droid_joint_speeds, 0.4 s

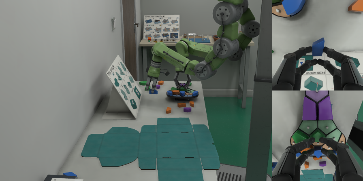R joints -17 -33 54 84 146 130 -42, 362 -55 77, -4 21 -98, -97 -26 -1, 10, tips 18 -13 145, 18 12 144, -18 17 146, -18 -17 146. L joints -17 -1 27 84 131 123 74, 522 95 93, 22 5 -97, -20 98 0, 25, tips 19 20 146, 18 -21 146, -18 -6 141, -18 6 141. Torso joints 760. Base. Camera -133 1894 769, 36 -87 -34, -93 -37 -3

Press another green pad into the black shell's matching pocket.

[-0.01, -0.04, 0.10, 0.03, -0.09, 0.14, -0.07, 0.78, -0.003, 0.009, -0.004, 0.000, -0.011, -0.004, 0.000, 0.000, 0.000, 0.000, 0.000, 0.000, 0.00, -0.02, 0.00, 0.02, 0.00, 0.00, 0.00, 0.92, 0.000, 0.000, 0.000, 0.000, 0.000, 0.000, 0.000, 0.000, 0.000, 0.000, 0.000, 0.000, 0.002, 0.000, 0.000, 0.000]
